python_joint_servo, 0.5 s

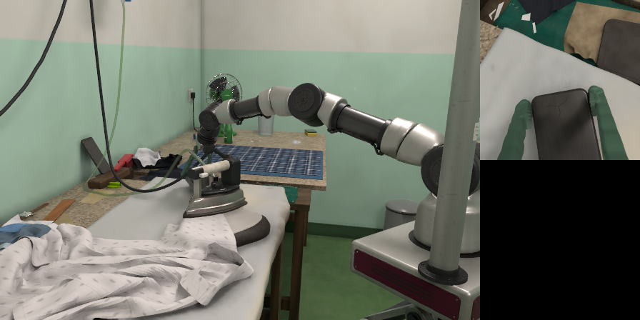R joints -12 69 22 39 -41 48 -138, 855 219 52, 50 -2 -86, -11 -99 -4, 75. Torso joints 179. Camera -440 914 474, 80 -55 -24, -56 -83 2
arm.servo_j([-0.202, 1.206, 0.387, 0.684, -0.714, 0.839, -2.401])
arm.gripper.move(0.075)
torso.move(0.179)

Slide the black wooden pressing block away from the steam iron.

arm.servo_j([-0.033, 1.153, 0.484, 0.867, -0.660, 0.786, -2.619])
arm.gripper.move(0.065)
